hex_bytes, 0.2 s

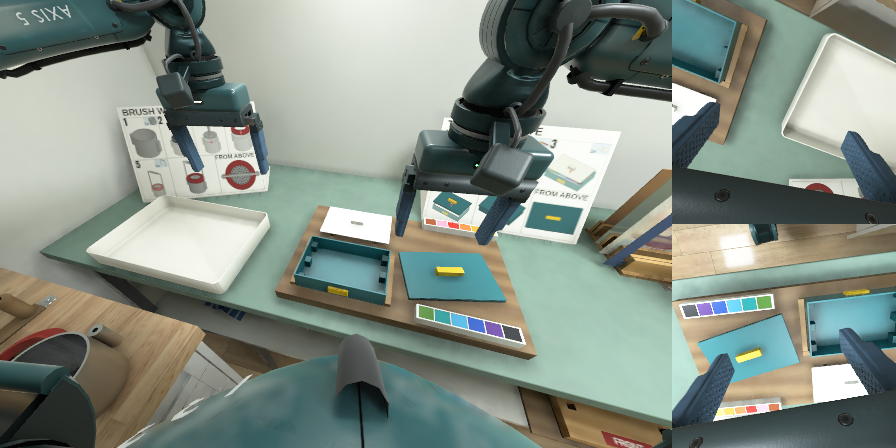R 140 209 211, 0 100 0, -99 0 15, 96. L -186 193 358, 0 100 0, -100 0 8, 110. Base. Camera 480, 0 68 73, 100 0 0

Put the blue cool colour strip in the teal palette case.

81173E8F7804801AA7543800800800800800800000800800800
